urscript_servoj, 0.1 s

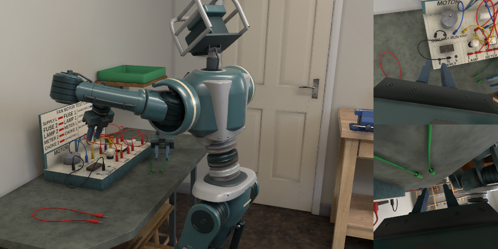R joints 54 47 -82 78 131 -80 70, 375 -162 62, -48 72 -50, -83 -56 0, 37. L joints 111 49 -114 123 73 -66 71, 461 168 232, 43 -6 -90, -15 -99 0, 25. Torso joints 461. Base. Camera -663 1205 701, 53 -80 -27, -83 -55 1
servoj([0.9481, 0.8289, -1.4228, 1.3620, 2.2849, -1.3937, 1.2246]) # right
rq_move(169) # right
servoj([1.9446, 0.8503, -1.9887, 2.1512, 1.2736, -1.1494, 1.2306]) # left
rq_move(196) # left
set_torso([0.461])
set_base([0.000, 0.000, 0.0000])

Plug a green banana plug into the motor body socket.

servoj([0.9158, 0.8045, -1.4296, 1.3580, 2.2678, -1.3560, 1.2146]) # right
rq_move(203) # right
set_base([0.000, 0.000, -0.0003])
